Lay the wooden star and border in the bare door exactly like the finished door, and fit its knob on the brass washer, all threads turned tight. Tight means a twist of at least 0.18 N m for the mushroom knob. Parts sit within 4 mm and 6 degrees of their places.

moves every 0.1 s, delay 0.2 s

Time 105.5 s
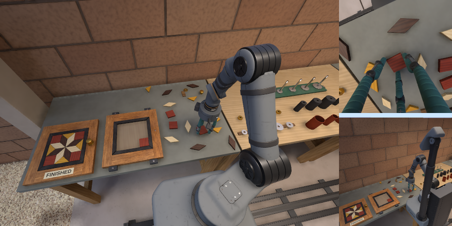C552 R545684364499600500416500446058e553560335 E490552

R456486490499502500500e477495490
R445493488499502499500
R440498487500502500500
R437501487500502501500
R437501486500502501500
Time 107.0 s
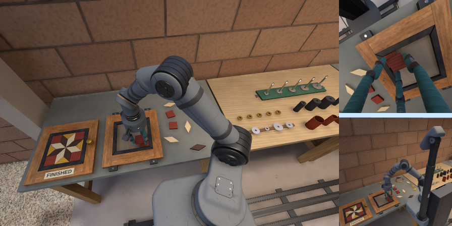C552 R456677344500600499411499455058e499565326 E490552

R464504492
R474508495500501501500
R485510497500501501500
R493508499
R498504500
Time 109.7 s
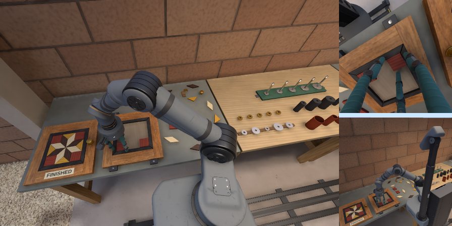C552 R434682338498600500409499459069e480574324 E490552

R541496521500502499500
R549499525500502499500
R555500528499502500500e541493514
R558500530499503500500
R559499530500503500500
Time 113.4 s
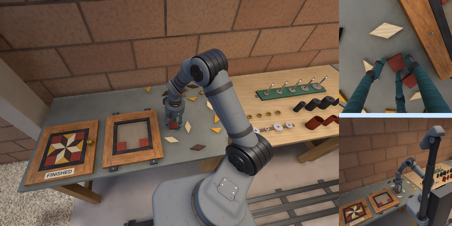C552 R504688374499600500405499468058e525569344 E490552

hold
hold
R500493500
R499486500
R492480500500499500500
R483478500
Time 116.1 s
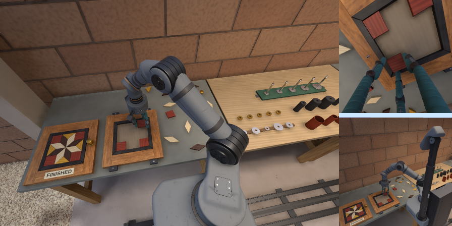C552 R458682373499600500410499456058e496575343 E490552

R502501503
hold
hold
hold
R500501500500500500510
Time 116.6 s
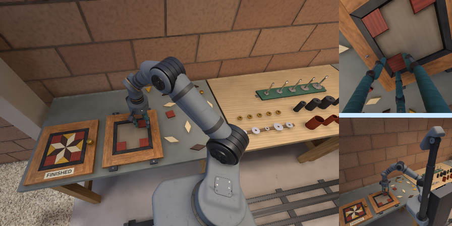C552 R459683374499600500410499456058e496576344 E490552

R500501500500500500507
hold
hold
R500498500500500500508
R501492501
R506488504499501500500
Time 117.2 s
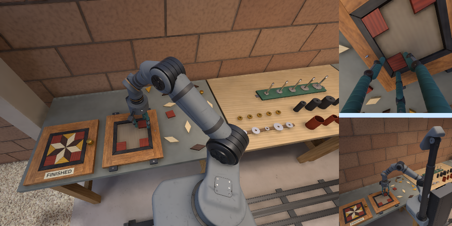C552 R459683374499600501410499456065e496576344 E490552

R516487509499504500500
R527490516500507500500
R538495521500509500500
R545498525500510500500
R550500528500512500500
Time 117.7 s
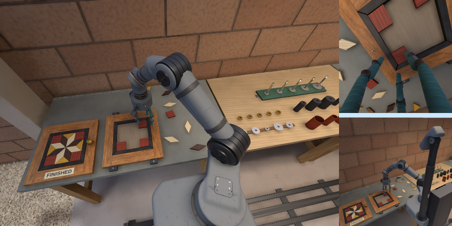C552 R465678378499600500408499461073e501573345 E490552

R549500528500512500500
R545500525500511500500
R536502520500509499500e523506509
R528505516500507499500
R518506510500505500500
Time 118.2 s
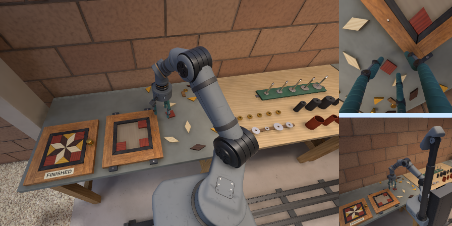C552 R490678392499600500402499481073e517571351 E490552

R510507506
R504506502501501499500
hold
R500500500500500500500
hold
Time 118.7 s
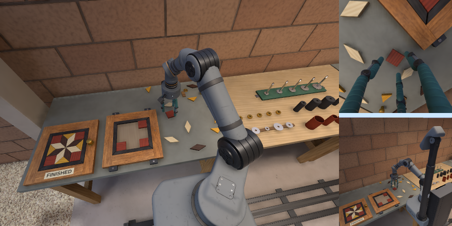C552 R500681397499600500401499489073e523575354 E490552

hold
hold
R500507500
R500514500
R500515500
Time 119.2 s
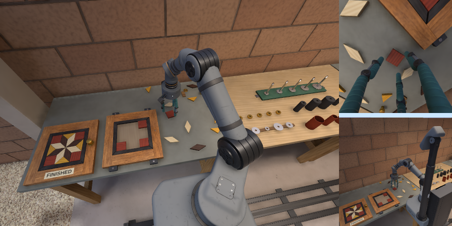C552 R500681397499600500401499489073e523575354 E490552

R500511500
R500507500
R500504500
hold
hold
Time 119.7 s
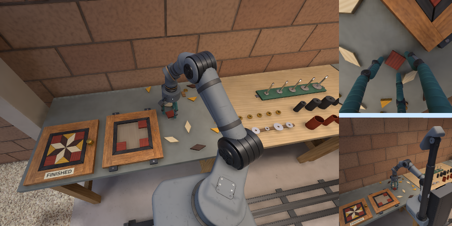C552 R500687397499600500401499489073e522578356 E490552

R500500500500501500481
hold
hold
hold
hold
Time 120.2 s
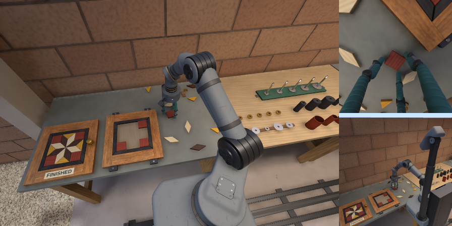C552 R500687397499600500401499490070e522578356 E490552

hold
R500500500500500500493
R500500500500500500504
hold
hold
hold
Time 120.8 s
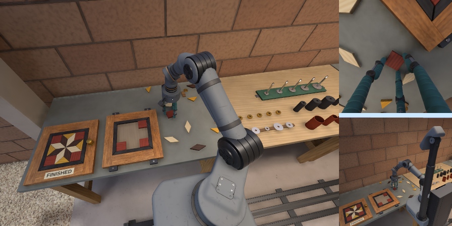C552 R500687397499600500401499490058e522578356 E490552

hold
R500494500
R499487499500499500500
R494481497500496500500
R487478495500491500500
R474481491500485500500
R462486486500479499500
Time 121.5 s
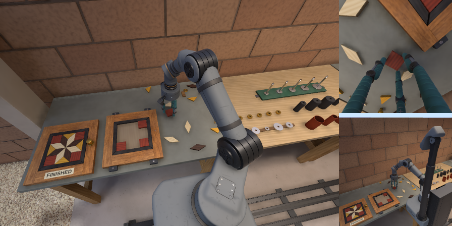C552 R498681396499600501401499486058e522575355 E490552

R452493482500475499500
R447497480500473500500
R446500479500472500500
R447500480500471501500
R447501480500472501500
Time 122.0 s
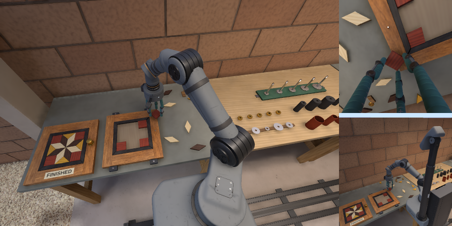C552 R475676388500600500416500445058e509573350 E490552

R446501480500472501500
R446500480500472500500
R447500480500472500500
R452501482500475501500
R459502484500479501500e472515492
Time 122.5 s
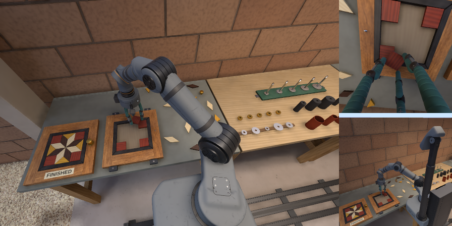C552 R449676378500600500451500413058e489577345 E490552

R469505488500483501500
R478508492501487501500
R488509496501491501500
R494507498500495500500
R498504499
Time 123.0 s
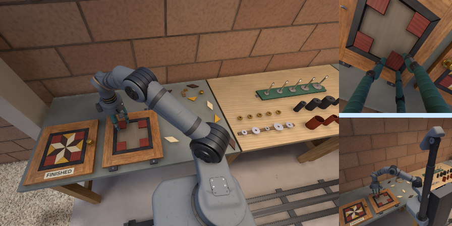C552 R428679370499600500488500401058e475583341 E490552

hold
hold
hold
R500500500500499500500
hold
R500500500500500500500
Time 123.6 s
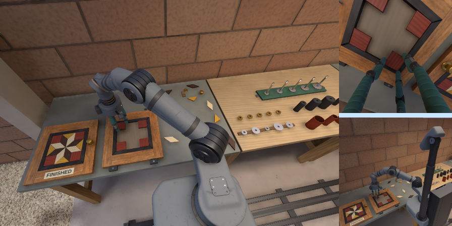C552 R427680370500600500491500400058e473585341 E490552

hold
hold
R500502501
R500504501
R500505500
R500506500
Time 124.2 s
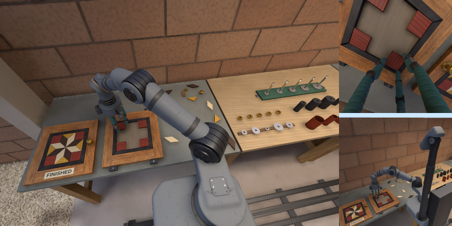C552 R427680370500600500492500400058e473585341 E490552

R499505501
R497504502
hold
hold
hold
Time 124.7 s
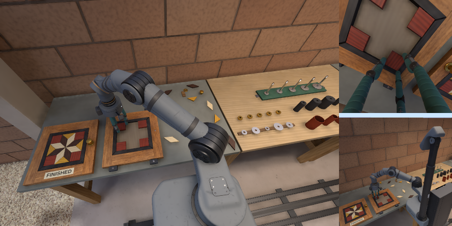C552 R426683370499600500492500400058e472587341 E490552

R500501500500500500510
R500501500500500500507
hold
hold
R500497500500500499478
R500492500
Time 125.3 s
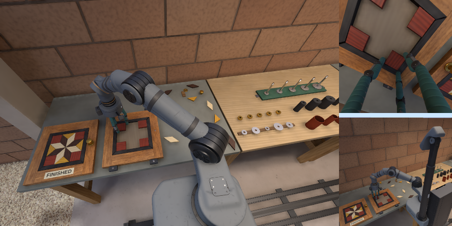C552 R426683370499600500492500400065e472587341 E490552

R507488500500502500500
R520488500500503500500
R534491500500505500500
R544496499500507500500
R552499498499509500500
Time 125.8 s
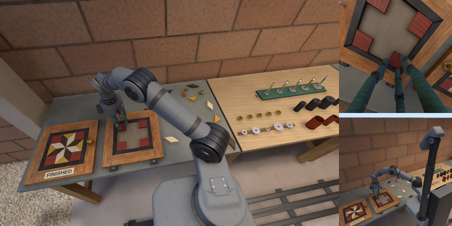C552 R430679370500600501489501401043e476583341 E490552

R557499498499510500500
R561499498499511500500
R562500498499511499500
R562500498499511499500
R561500498500510499500
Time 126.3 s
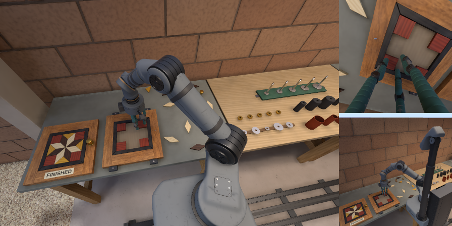C552 R458678369499600501473500404043e497571340 E490552

R561499498500510499500e542488494
R562499498499511499500e542490495
R563500498499511500500e542491496
R562500498499510500500e541492496
R561500498499510499500
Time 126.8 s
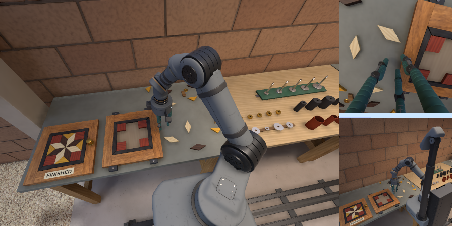C552 R492678368499600501454501411043e520564337 E490552

R561500498500511499500
R561500499500511499500
R562499499500511500500
R562500498500511500500
R562500498500510499500
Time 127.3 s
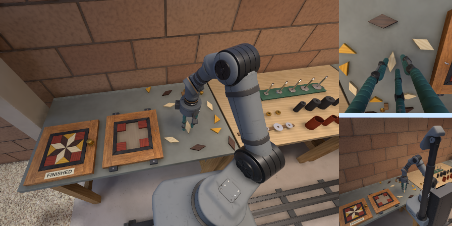C552 R522679367499600501439500421043e542560334 E490552

R558500499499510499500
R551500499499509499500
R541502499500507499500
R532504499500506499500
R521506499500504499500
